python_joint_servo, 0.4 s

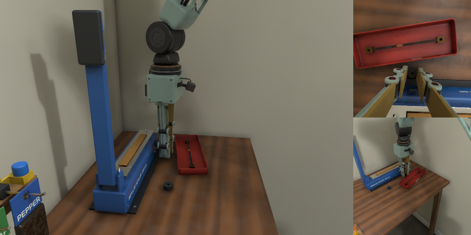R joints 22 54 90 0 35 -16, 832 -319 32, 0 0 -100, 10 99 0, 25. Torso joints 160. Camera 692 451 400, 13 -94 -32, -99 -14 1
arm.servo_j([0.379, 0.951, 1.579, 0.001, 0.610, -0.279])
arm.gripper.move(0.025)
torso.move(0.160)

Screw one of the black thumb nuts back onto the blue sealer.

arm.servo_j([0.379, 0.920, 1.578, 0.001, 0.642, -0.279])
arm.gripper.move(0.020)
